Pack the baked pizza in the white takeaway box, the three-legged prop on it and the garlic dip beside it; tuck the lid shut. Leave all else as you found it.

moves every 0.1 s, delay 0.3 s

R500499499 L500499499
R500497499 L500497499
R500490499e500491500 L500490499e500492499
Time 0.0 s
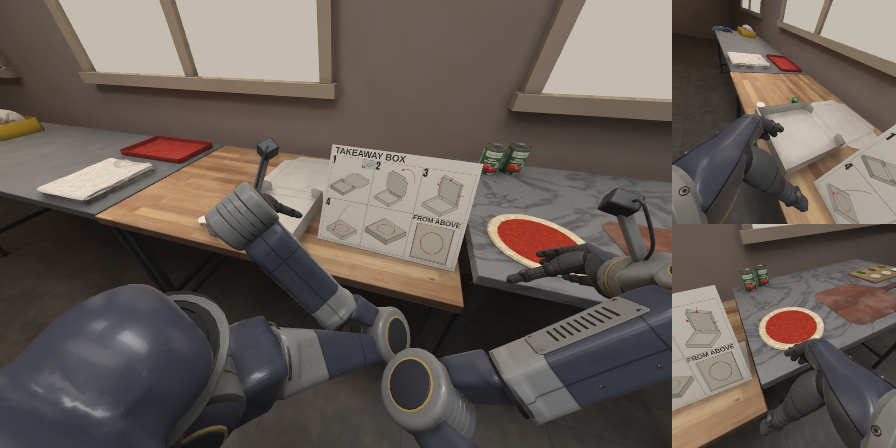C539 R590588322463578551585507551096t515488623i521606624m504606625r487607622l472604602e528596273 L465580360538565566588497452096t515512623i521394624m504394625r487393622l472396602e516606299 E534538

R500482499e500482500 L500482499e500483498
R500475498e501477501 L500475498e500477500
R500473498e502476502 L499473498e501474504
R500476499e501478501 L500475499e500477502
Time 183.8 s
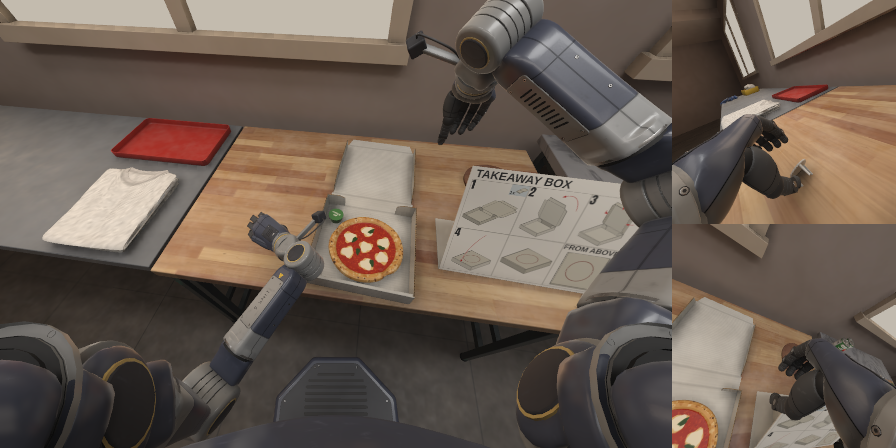C555 R560578364500600500552500585036t515522624i521572626m504572625r487573621l472575609e604553294 L453645350491583555578541452054t515488625i521419626m504419626r488418622l472416609e442636240 E500554

L494496506500523494500
L492498505500522493500
L491499504501521493500
L491502503502520492500
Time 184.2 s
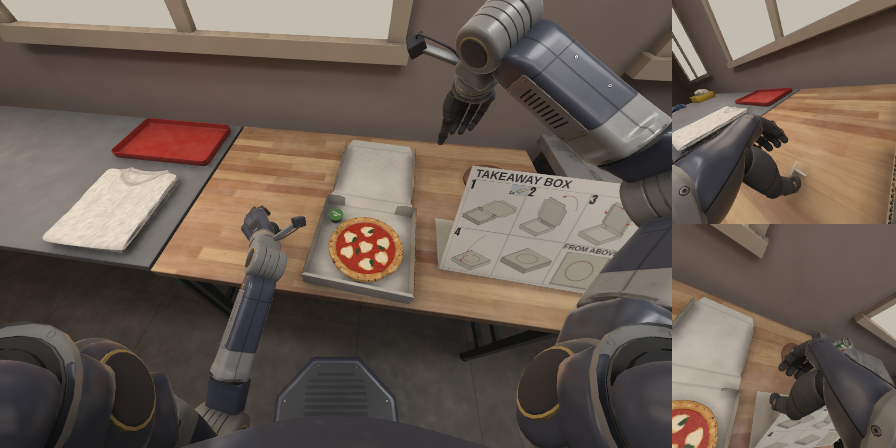C555 R560578364500600500552500585036t515522624i521572626m504572625r487573621l472575609e603553294 L452643352516584552559534427054t515488625i521419626m504419626r488418622l472416609e449635232 E500554

L490504502503520491500
L490505502503521490500
L490505502503521490500
L490505503504522490500
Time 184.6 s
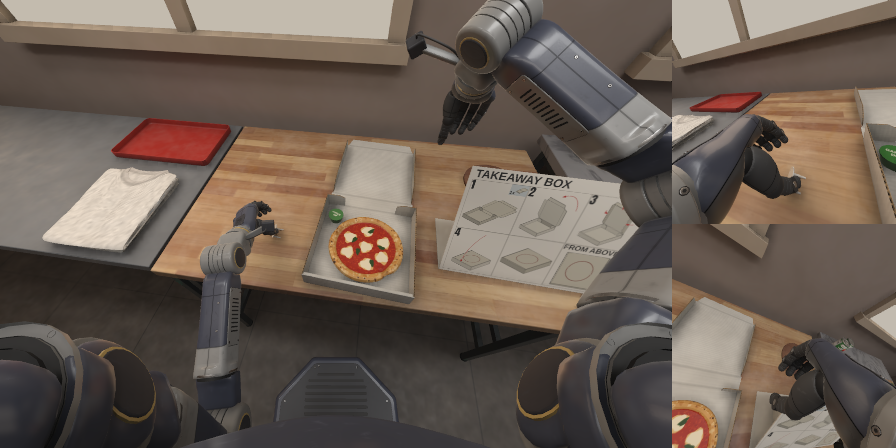C555 R560578364500600500552500585036t515522624i521572626m504572625r487573621l472575609e604553294 L450644354540580544537530412054t515488625i521419626m504419626r488418622l472416609e448635235 E500554

L490505503504522489500
L489505503503522489500e465495528
L490505503503522490500
L490505503503521490500
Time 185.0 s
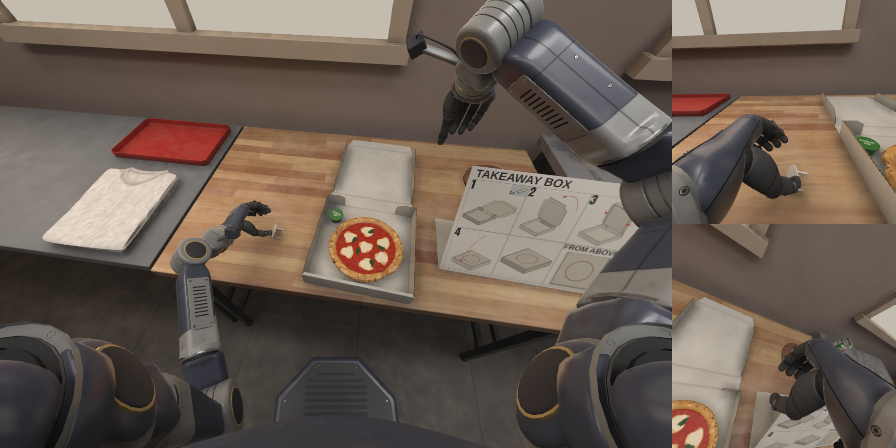C555 R560578364500600500552500585036t515522624i521572626m504572625r487573621l472575609e604553294 L447646355564571530511530405054t515488625i521419626m504419626r488418622l472416609e440635245 E500554

L492505503503520490500
L493504502502515493500
L495502501501510495500
L498501500501506497500
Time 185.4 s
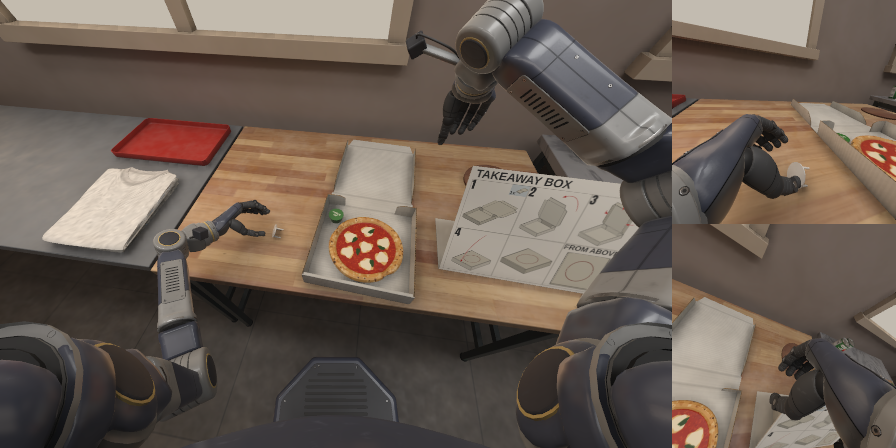C555 R560578364500600500552500585036t515522624i521572626m504572625r487573621l472575609e604553294 L443648356581559509485535407054t515488625i521419626m504419626r488418622l472416609e425631259 E500554

hold
hold
hold
hold
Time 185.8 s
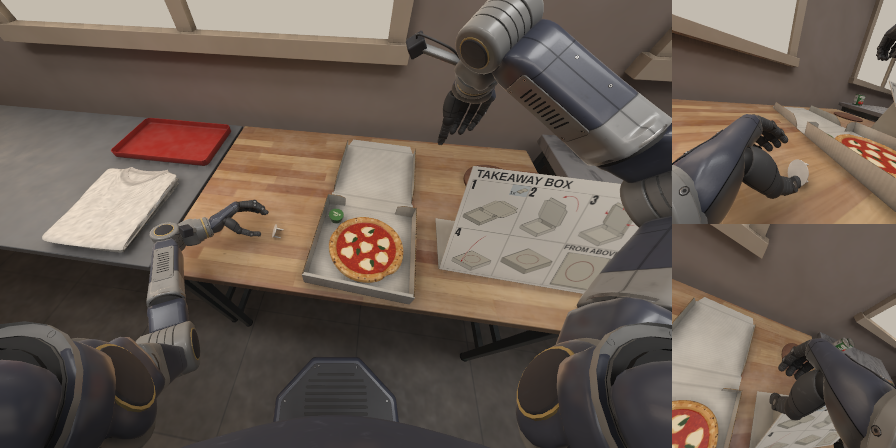C555 R560578364500600500552500585036t515522624i521572626m504572625r487573621l472575609e604553293 L441649356585553499475538411054t515488625i521419626m504419626r488418622l472416609e421627265 E500554

L504504497499497501500
L508509495499494502500
L511512493499492503500
L512513493499492503500
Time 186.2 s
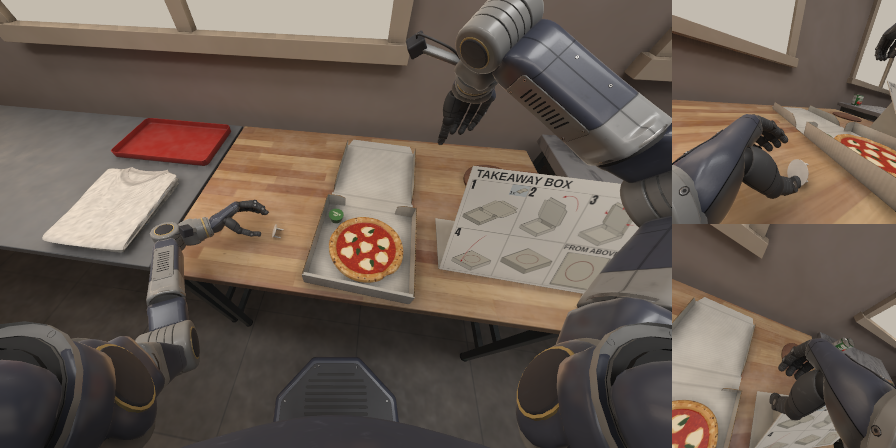C555 R560578364500600500552500585036t515522624i521572626m504572625r487573621l472575609e604553293 L442650356585553500477537410054t515488625i521419626m504419626r488418622l472416609e422628264 E500554

L512512496
L511509499500498500500
L508507500
L505504499
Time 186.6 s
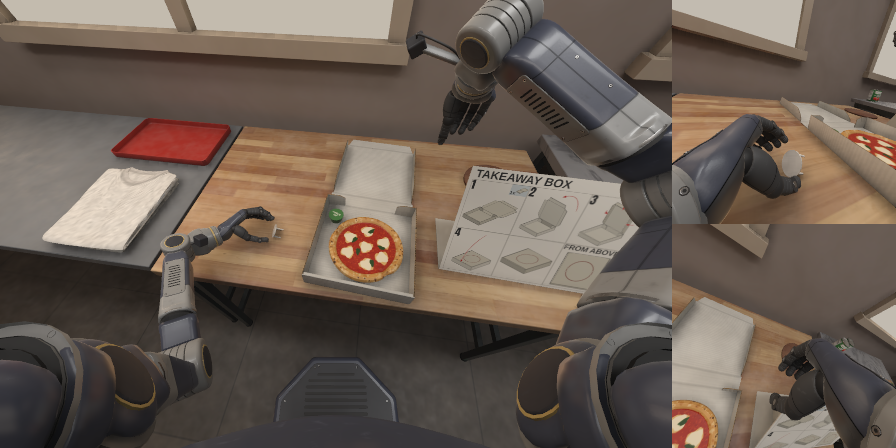C555 R560578364500600500552500585036t515522624i521572626m504572625r487573621l472575609e604553294 L447656354582556507484535408054t515488625i521419626m504419626r488418622l472416609e428632257 E500554

L503502499
hold
hold
hold
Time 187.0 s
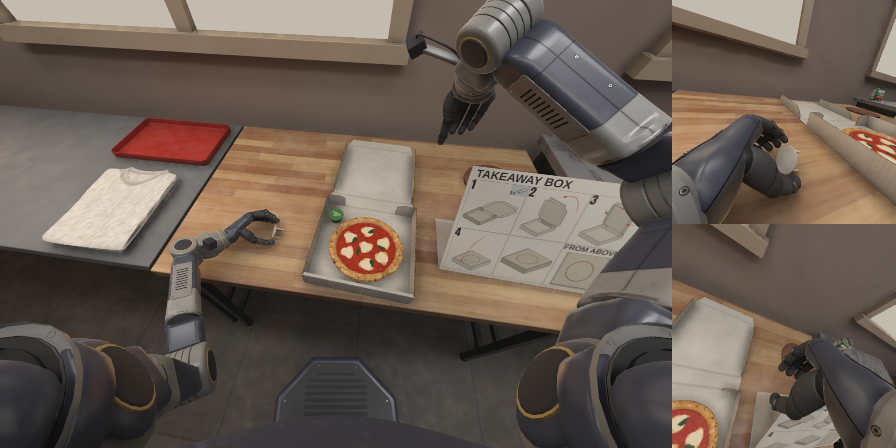C555 R560578364500600500552500585036t515522624i521572626m504572625r487573621l472575609e604553294 L450658354582556508485536408054t515488625i521419626m504419626r488418622l472416609e429633256 E500554

Lt500496500i500504500m500504500r500504500l500505500
Lt500493500i500507500m500508500r500508500l500507500
Lt500495499i500502499m500501499r500506500l500506500
Lt500495499i500503499m500502499r500507500l500506500
Lt500498500i500504500m500504500r500503500l500504500
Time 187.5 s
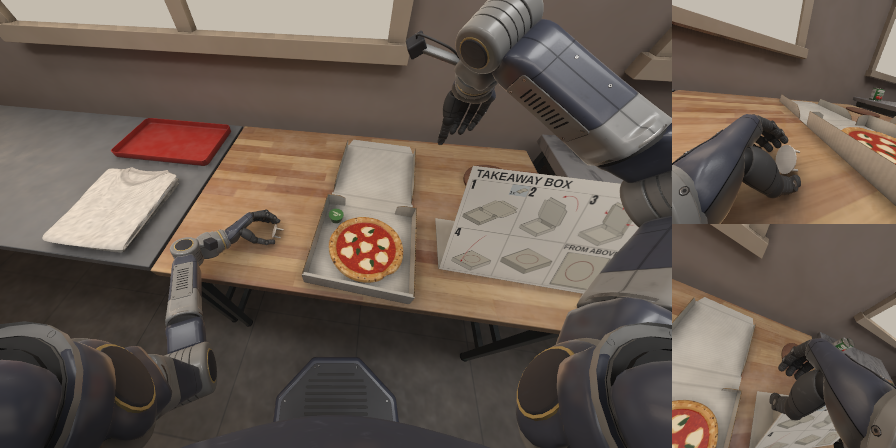C555 R560578364500600500552500585036t515522624i521572626m504572625r487573621l472575609e604553294 L450658354582556508485535408046t515484625i521423626m504423626r488422622l472421609e429632256 E500554

Lt500497500m500504500r500503500l500503500
Lt500501500i500504500m500499500
Lt500496500i500500499m500499500r500502500l500502500
hold
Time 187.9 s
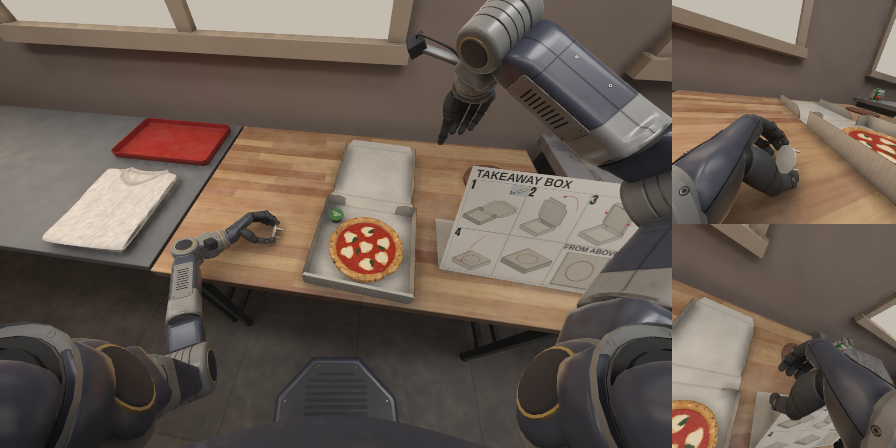C555 R560578364500600500552500585036t515522624i521572626m504572625r487573621l472575609e604553294 L450658354582556508485535408040t515481624i521427626m504426625r488428622l472426609e429633256 E500554

Lt500494499i500501500m500502500r500502500l500502500
Lt500496499
Li500503500
Lm500503500r500501500l500501500
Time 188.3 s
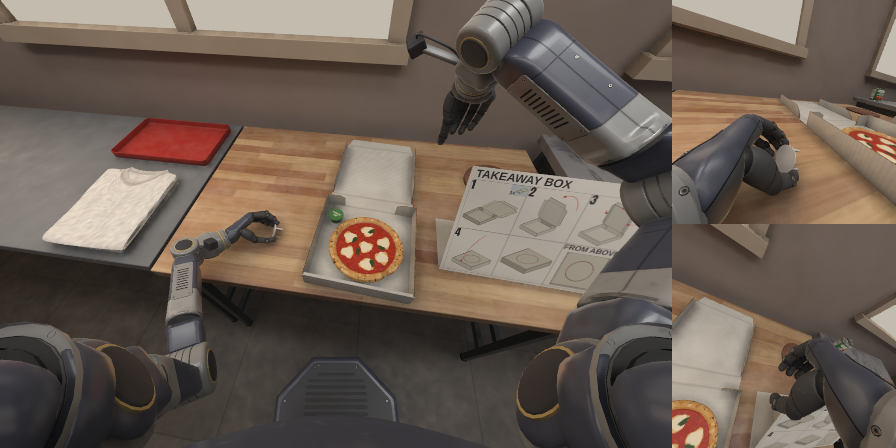C555 R560578364500600500552500585036t515522624i521572626m504572625r487573621l472575609e604553294 L450658354582556508485535408039t515479624i521426625m504424625r488430622l472428609e429632256 E500554

L500498499
L500496499500501501500
L500493499501501502500
L500488499501501504500
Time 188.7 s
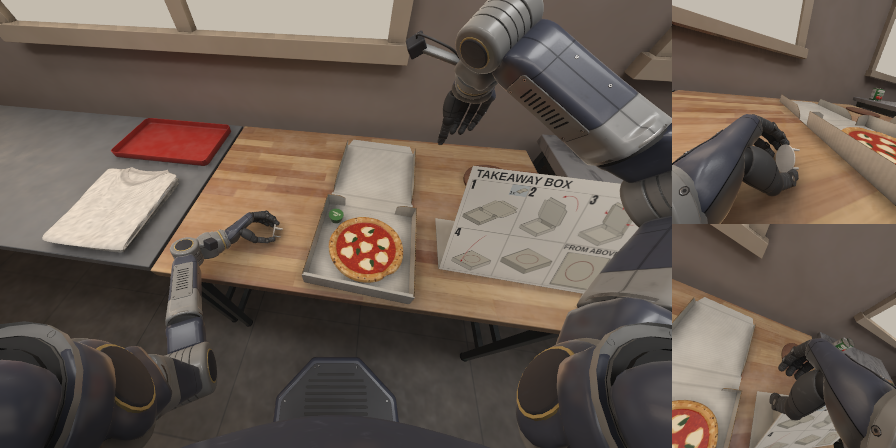C555 R560578364500600500552500585036t515522624i521572626m504572625r487573621l472575609e604553294 L450658354582556508485535408038t515479624i521428625m504425626r488431622l472429609e429633256 E500554

L501484497501502506500
L503485493502504509500
L505488489503505512500
L506491486504506515500
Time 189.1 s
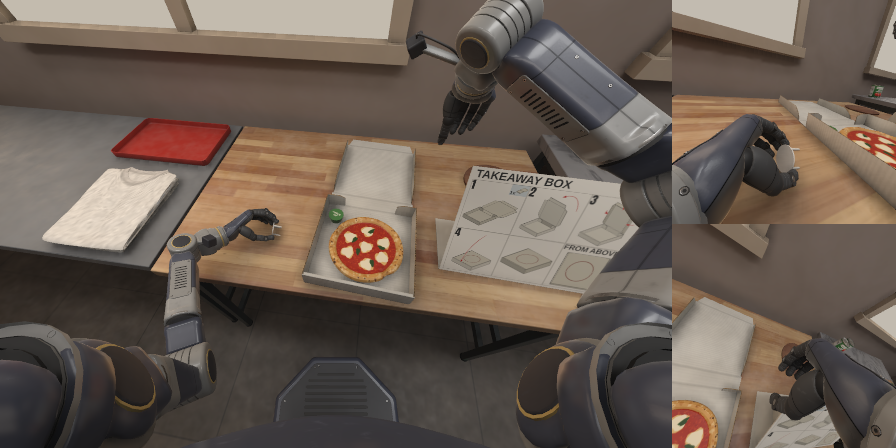C555 R560578364500600500552500585036t515522624i521572626m504572625r487573621l472575609e604553294 L450653354579561507481535408037t515479624i521428625m504425626r488432622l472430609e429633255 E500554

L507493485504507516500
L507494484503507516500
L507494483503507516500
L507494483504507516500
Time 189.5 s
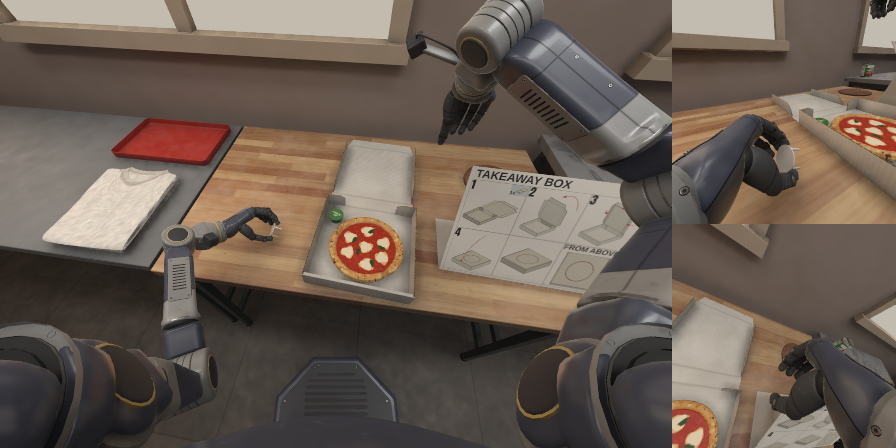C555 R560578364500600500552500585036t515522624i521572626m504572625r487573621l472575609e604553294 L452650349565576504466535413037t515479624i521428625m504425626r488432622l472430609e431633253 E500554

L508494483504507515500
L508495484504507516500
L508497484503507516500
L507498484503507516500
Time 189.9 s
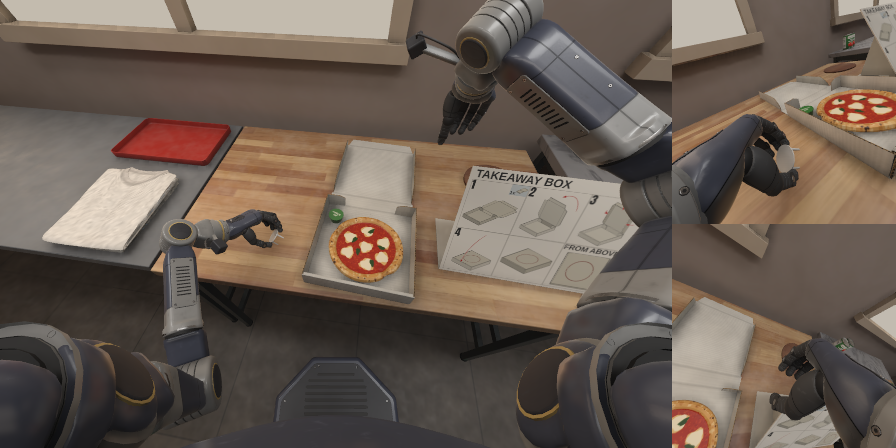C555 R560578364500600500552500585036t515522624i521572626m504572625r487573621l472575609e604553294 L454648342545589504449529419037t515479624i521428625m504425626r488432622l472430609e434634249 E500554

L507500484504507516500
L507502484504507516500
L508503484503507516500
L507502484503507516500
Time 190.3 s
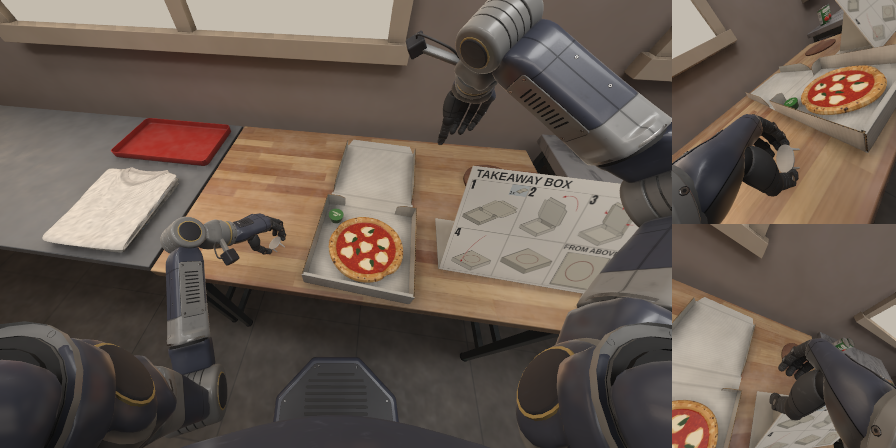C555 R560578364500600500552500585036t515522624i521572626m504572625r487573621l472575609e604553294 L456648335522597506435519426037t515479624i521428625m504425626r488432622l472430609e437635246 E500554

L507502485504507516500
L507504485504507515500
L506505486503506514500
L504507489502504510500
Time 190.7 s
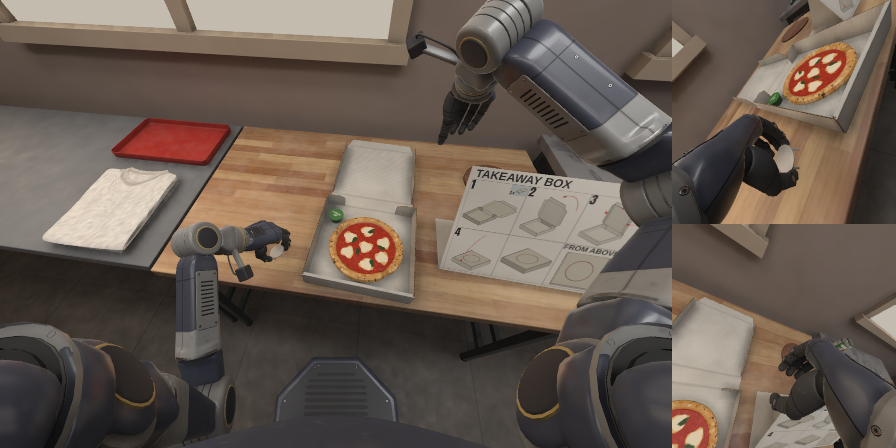C555 R560578364500600500552500585036t515522624i521572626m504572625r487573621l472575609e604553294 L458649329499599510425506434037t515479624i521428625m504425626r488432622l472430609e442636242 E500554

L503508493501503506500
L501508497
L500506499500500501500
L499503499
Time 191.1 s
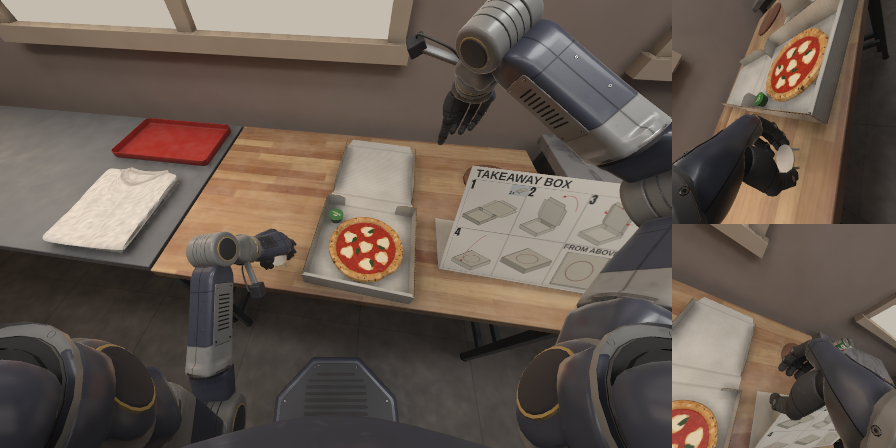C555 R560578364500600500552500585036t515522624i521572626m504572625r487573621l472575609e603553294 L460652325484598514420496440037t515479624i521428625m504425626r488432622l472430609e447636236 E500554

hold
L499500499
hold
hold
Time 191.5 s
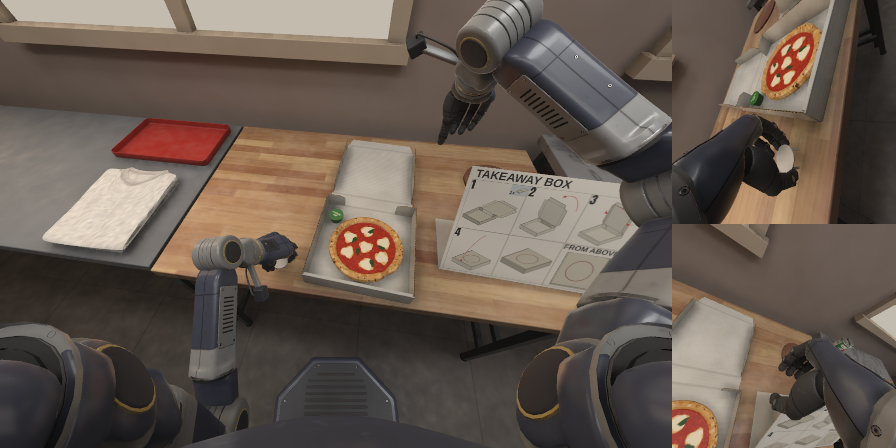C555 R560578364500600500552500585036t515522624i521572626m504572625r487573621l472575609e603553294 L460654324483598514420495440037t515479624i521428625m504425626r488432622l472430609e448635235 E500554

hold
L500501498503500502500
L500503497506501505500
L500504497507501507500e519496484
L499504497507500506500
L499504498504500504500
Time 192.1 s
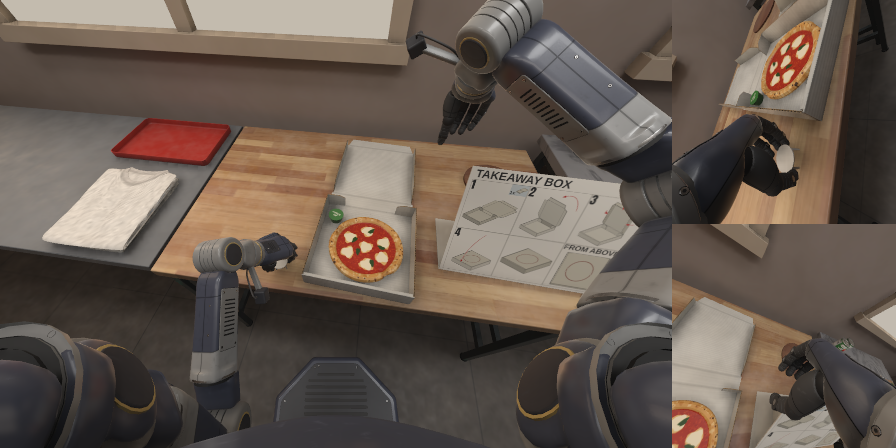C555 R560578364500600500552500585036t515522624i521572626m504572625r487573621l472575609e604553294 L460655324480596518420495440037t515479624i521428625m504425626r488432622l472430609e451635232 E500554

L500504499
L500503500
hold
hold
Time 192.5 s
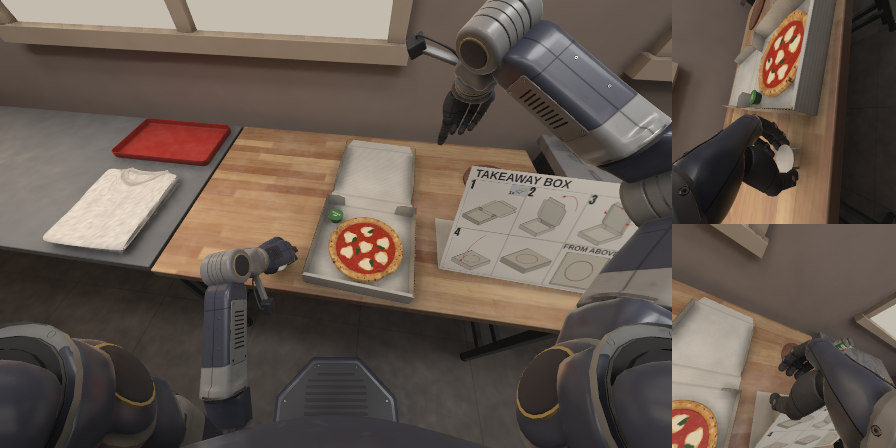C555 R560579364500600500552500585036t515522624i521572626m504572625r487573621l472575609e603553294 L459657324474593524420493440037t515479624i521428625m504425626r488432622l472430609e456634228 E500554

hold
Lt500498500m500502499
Lt499500500i500501500m500501500
Lt500502500i500498500m500498500r500498500l500498500
Lt500503500i500496500m500496500r500497500l500497500
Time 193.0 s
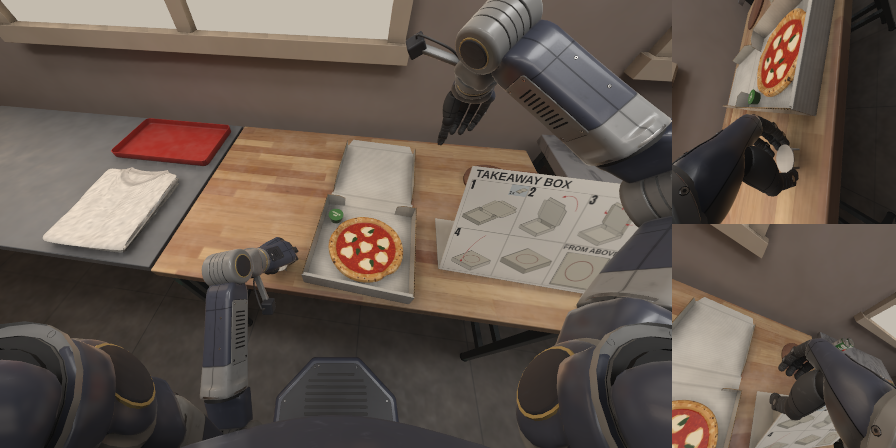C555 R560579364500600500552500585036t515522624i521572626m504572625r487573621l472575609e603553294 L459657324474594524420493440037t515479624i521428625m504425626r488432622l472430609e456634228 E500554

Lt500504500i500495500m500495500r500495500l500495500
Lt500508500i500492500m500493500r500489500l500488500
Lt500507500i500493500r500488500l501491500
Lt500505500i500495500
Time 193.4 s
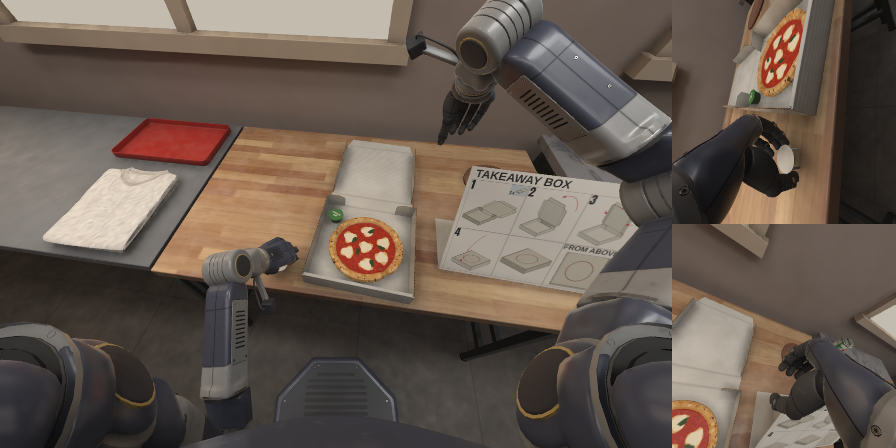C555 R560579364500600500552500585036t515522624i521572626m504572625r487573621l472575609e603553294 L459657324474594524420493440044t515482624i521424625m504421626r488428622l472426609e456634228 E500554

Ll500496500
Li500499500
hold
hold
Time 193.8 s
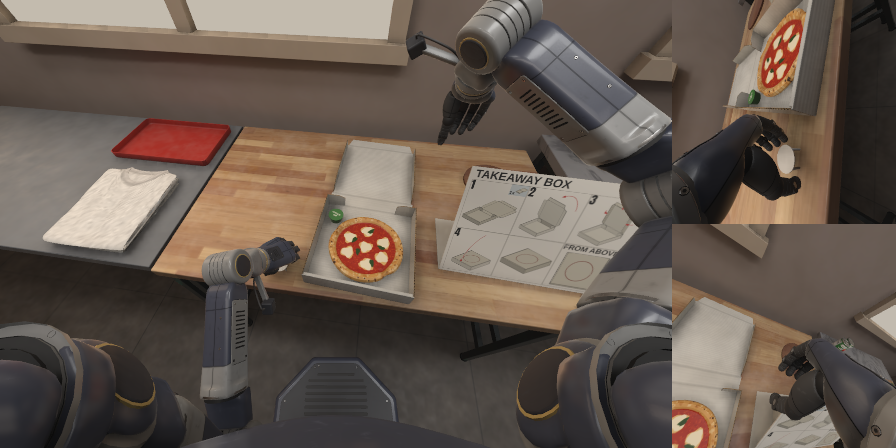C555 R560579364500600500552500585036t515522624i521572626m504572625r487573621l472575609e603553294 L459657324474594524420493440058t515490624i521417625m504416626r488416622l472414609e456634228 E500554

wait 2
R496500497500497500500 L500497499
R492501496499493500500 L500495499
R487502494498487500500 L499490499
R480503491498482499500 L499485499
R474504489497476499500 L498479502
R469505487496471499500e500508501 L496475506501500499500
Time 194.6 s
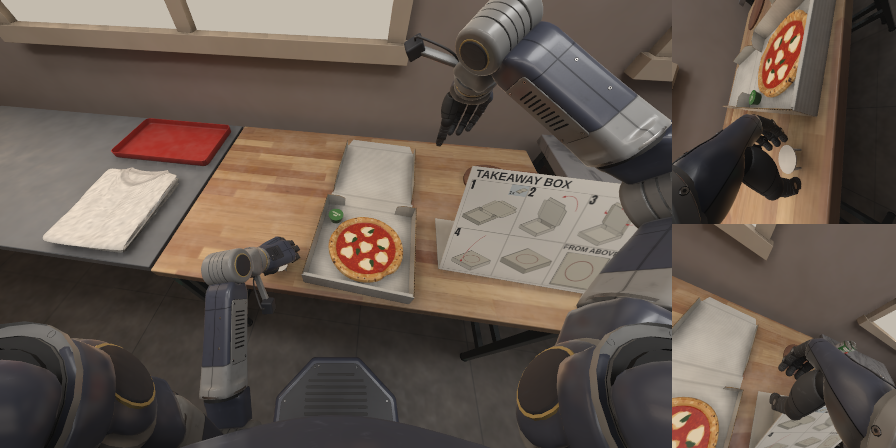C555 R557579363500600499546501589036t515522624i521572626m504572625r487573621l472575609e604554294 L459656324474594524420493440058t515490624i521417625m504416626r488416622l472414609e455634229 E500554

R467506486496468499500e498507502 L493474515e465504532
R466506485496468500500e496508504 L489476525501500500500e455502543
R466506486495468500500 L483481537
R466505486495468499500 L480485546502500500500
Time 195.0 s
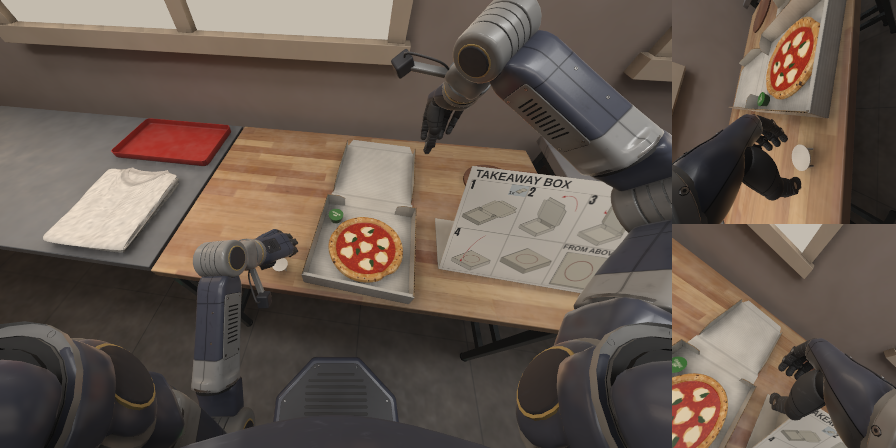C555 R546582359503600495509505599036t515522624i521572626m504572625r487573621l472575609e603558294 L458647326475593525420495440058t515490624i521417625m504416626r488416622l472414609e445636237 E500554

R466506486496468499500 L478488551
R466507485496468500500e487508511 L478488552503500500500
R468510484498469500500 L478488553503501500500
R469513484501469500500 L478489554503501499500
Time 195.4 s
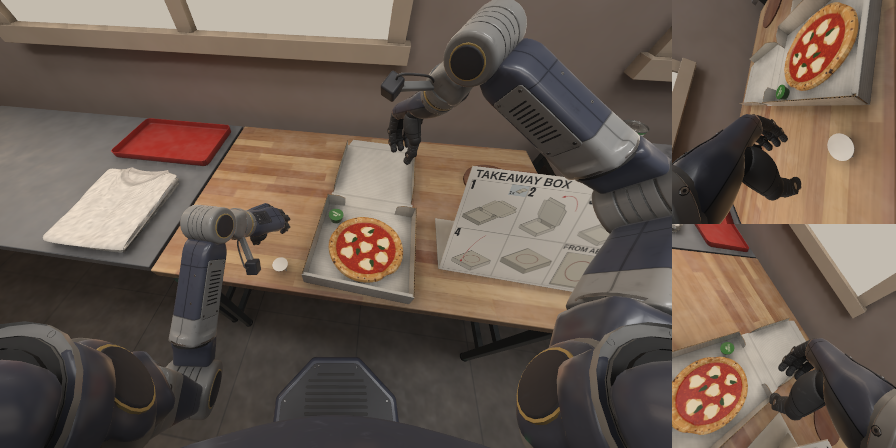C555 R531584353508599490461512591036t515522624i521572626m504572625r487573621l472575609e599562298 L452639344474593526420495440058t515490624i521417625m504416626r488416622l472414609e426631259 E500554

R469517484504469501500 L477489554503500499500
R469522484506469502500e492522503 L477490553503500500500
R470526484508470503500e494525500 L478489553504501500500
R471528483510470504500e492528499 L479490551
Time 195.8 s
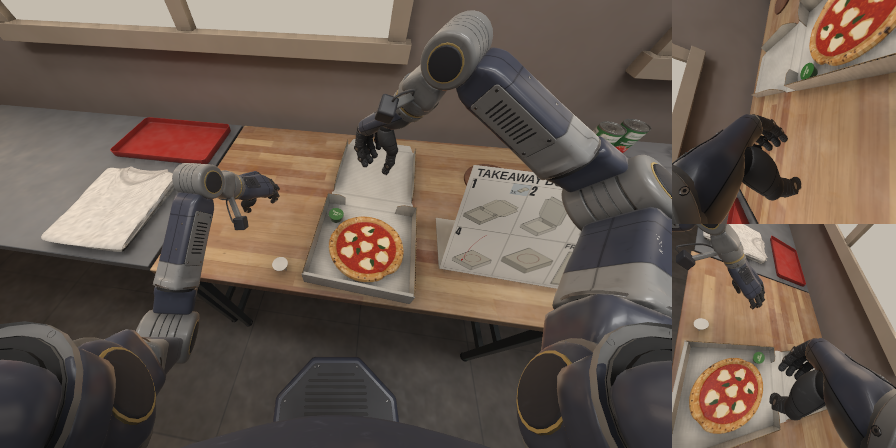C555 R517589347513599494423514563036t515522624i521572626m504572625r487573621l472575609e594567302 L442633368475592529420497440058t515490624i521417625m504416626r488416622l472414609e417620277 E500554

R471529483511470504500e492529498 L482492543503500501500
R471528484511470504500e490527498 L485493534503500501500
R472528484510470504500e488526498 L489495523
R472528484510470504500e487525498 L494497513
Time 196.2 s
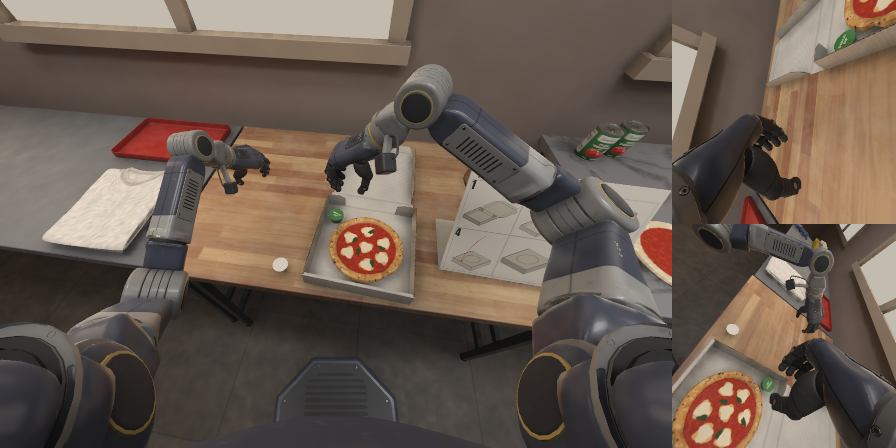C555 R504601341507599512403504523036t515522624i521572626m504572625r487573621l472575609e591579302 L433629391475592532420499441058t515490624i521417625m504416626r488416622l472414609e415607292 E500554

R472529485510470504500e485523499 L498499505
R474528486510471504500e484520500 L499500500501500500500
R477524487509474504500e485515500 L500500499
R481519490508479503500
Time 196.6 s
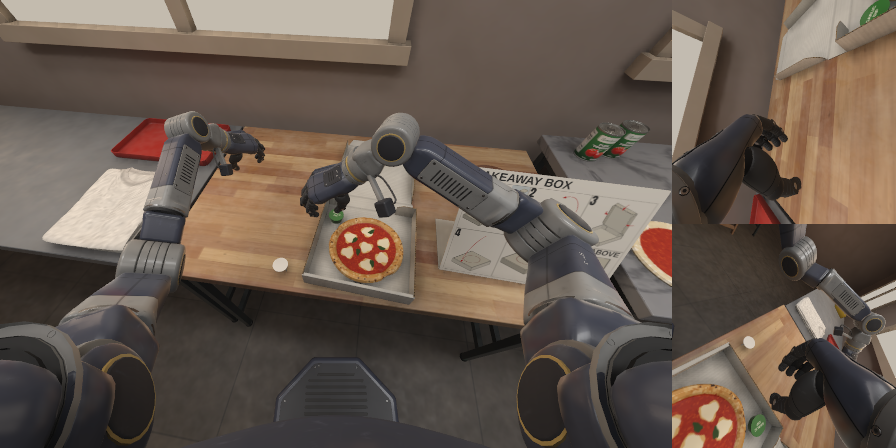C555 R490614335493596527403499478036t515522624i521572626m504572625r487573621l472575609e585589301 L430627400475591533420500441058t515490624i521417625m504416626r488416622l472414609e416602297 E500554

R488513493505486502500
R493507495503492501500
R497503497502496501500
hold
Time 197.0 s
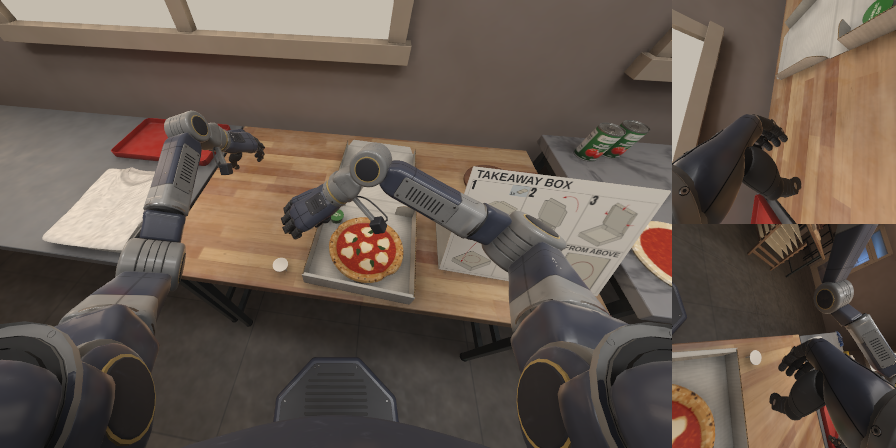C555 R480624331478592533417500445036t515522624i521572626m504572625r487573621l472575609e580594301 L429627400475591534420500441058t515490624i521417625m504416626r488416622l472414609e416602296 E500554

R501499499500500500500
hold
hold
B500504495
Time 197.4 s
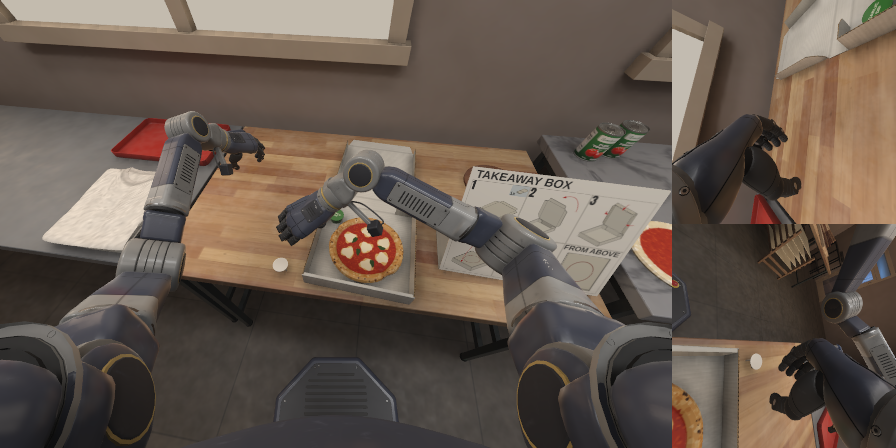C555 R479625330475591534420500441036t515522624i521572626m504572625r487573621l472575609e579595301 L429628400475591534420500441058t515490624i521417625m504416626r488416622l472414609e416602296 E500554

B500512485
B499521473
B499529463
B500536454
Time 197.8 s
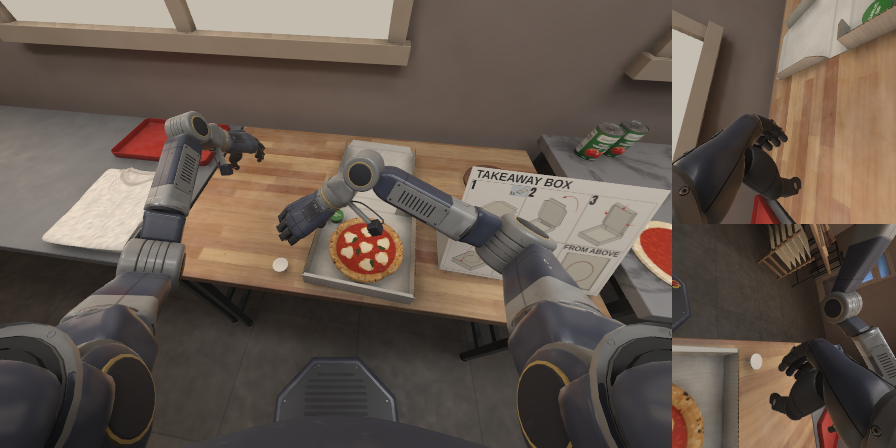C555 R478625330475591534420500441036t515522624i521572626m504572625r487573621l472575609e578595300 L429627400475591534420500441058t515490624i521417625m504416626r488416622l472414609e415602297 E500554

B500543446
B500548438
B501553432
B501557427
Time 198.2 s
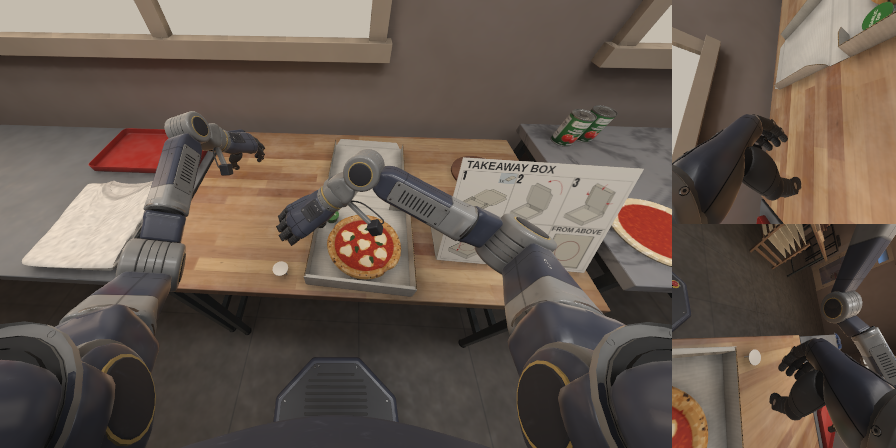C555 R479625330475591534420500441036t515522624i521572626m504572625r487573621l472575609e578595300 L429627401475591534420500441058t515490624i521417625m504416626r488416622l472414609e414602299 E500554

B501560423
B501561421
B501561421
R501500500 B501560423
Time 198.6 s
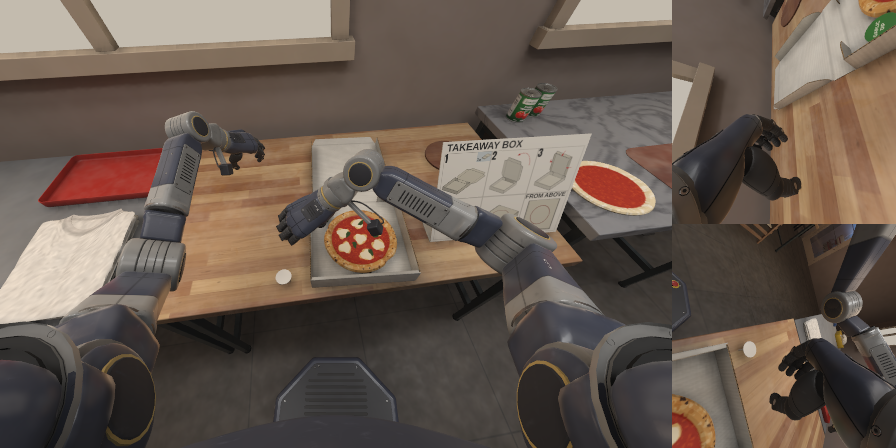C555 R479625330475591534419500441036t515522624i521572626m504572625r487573621l472575609e578595299 L429628401475591534420500441058t515490624i521417625m504416626r488416622l472414609e414602299 E500554

B501558425
B501555429
L501499499 B501550435
B501544443
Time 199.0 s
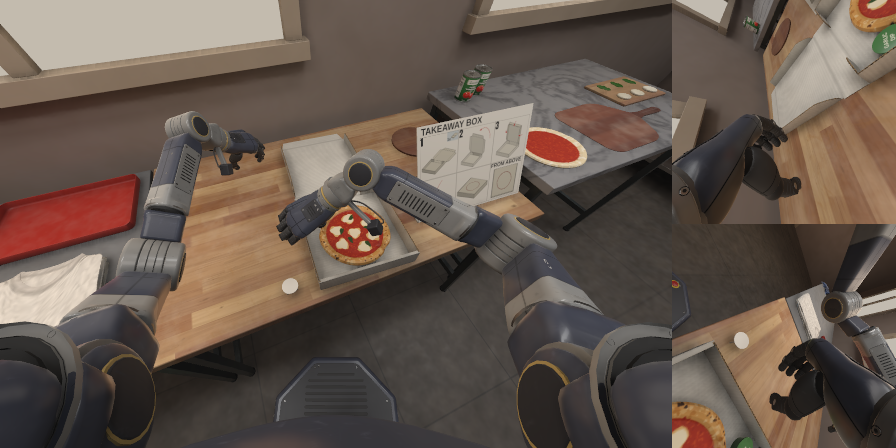C555 R479625330475591534419500441036t515522624i521572626m504572625r487573621l472575609e578595299 L430628401475591534420500441058t515490624i521417625m504416626r488416622l472414609e415602299 E500554

B500538451
B499532460
B499524469
B500515480
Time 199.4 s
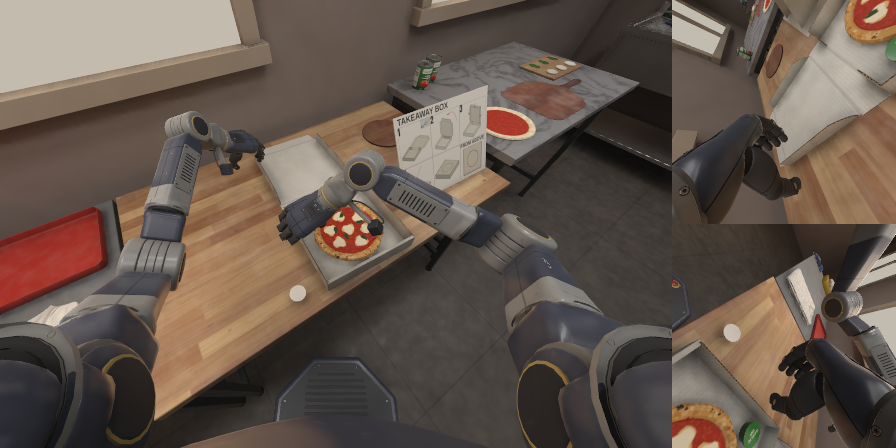C555 R479625330475591534419500441036t515522624i521572626m504572625r487573621l472575609e579595300 L430628401475591534420500441058t515490624i521417625m504416626r488416622l472414609e416602298 E500554

B500507491
hold
hold
hold
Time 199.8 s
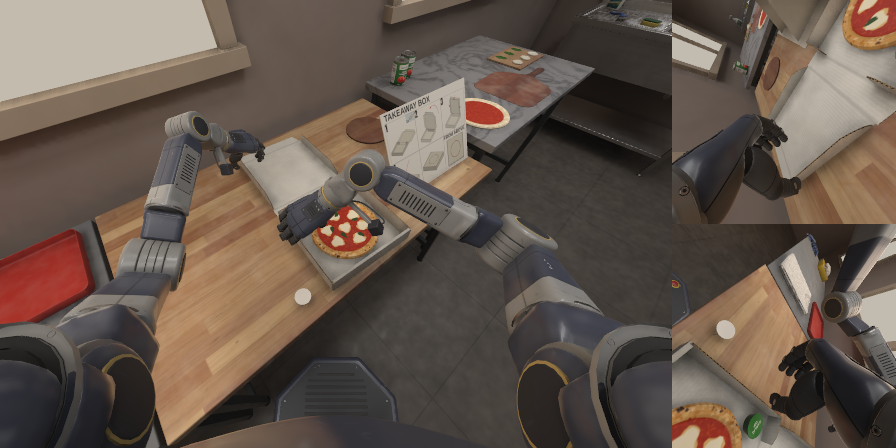C555 R479625330475591534419500441036t515522624i521572626m504572625r487573621l472575609e580595301 L430628401475591534420500441058t515490624i521417625m504416626r488416622l472414609e417602297 E500554

hold
hold
hold
hold
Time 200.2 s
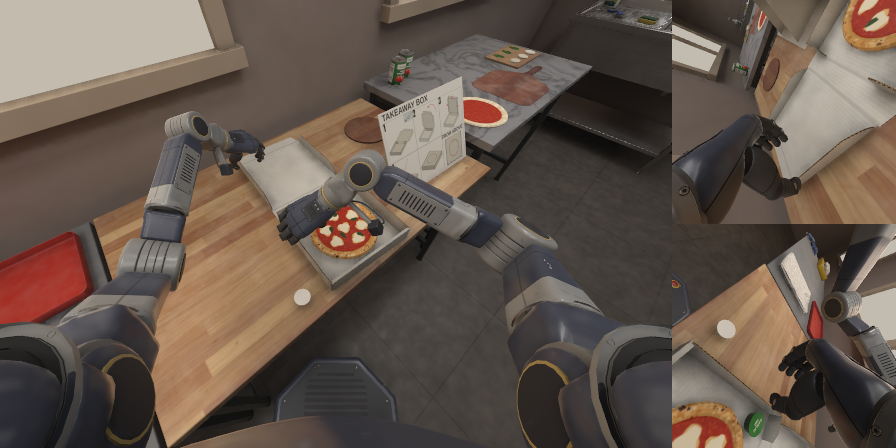C555 R479625330475591534419500441036t515522624i521572626m504572625r487573621l472575609e579595301 L429627400475591534420500441058t515490624i521417625m504416626r488416622l472414609e415602296 E500554

hold
R501501499 L501500499
R500507499e499508500 L500506499e501506501
R500515499e499516500 L500515498e501515501
R501521499e500521500 L501521499e501520501
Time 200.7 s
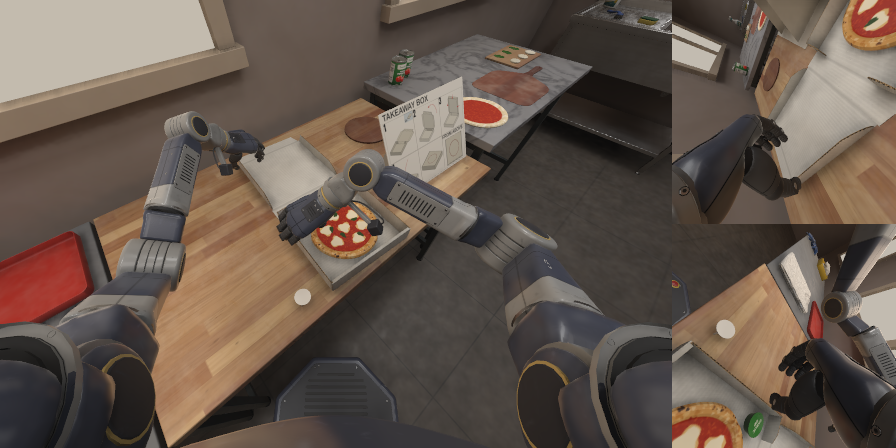C555 R479625330475591534419500441036t515522624i521572626m504572625r487573621l472575609e579595301 L429628400475591534420500441058t515490624i521417625m504416626r488416622l472414609e416602296 E500554

R501521499e500521500 L501521499e501520501
R501518499e499519501 L501517499e500518502
R500510498e499513501 L500510498e500512502
L500502499
